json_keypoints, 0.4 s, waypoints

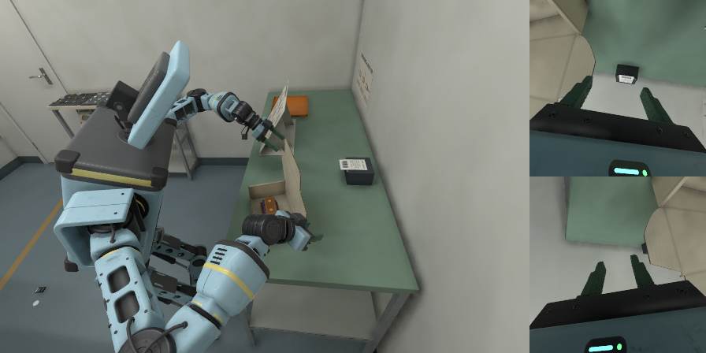R 568 -284 207, 71 30 -64, -39 92 -1, 45. L 586 209 203, 66 -36 -66, 48 88 0, 85. Base. Camera 397 -709 802, 9 76 -64, 98 -19 -8
{"right": {"points": [482.6, -319.3, 283.7, 580.6, -313.8, 207.3, 555.1, -253.9, 206.6]}, "left": {"points": [507.0, 252.2, 281.7, 611.7, 254.8, 203.0, 560.9, 162.8, 202.6]}, "base": [0.0, 0.0, 0.000]}

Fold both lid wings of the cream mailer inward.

{"right": {"points": [483.9, -318.5, 282.1, 581.9, -313.6, 205.8, 556.8, -253.6, 205.1]}, "left": {"points": [508.7, 254.9, 280.7, 614.0, 258.9, 202.9, 565.2, 165.8, 203.0]}, "base": [-0.1, -0.2, 0.000]}
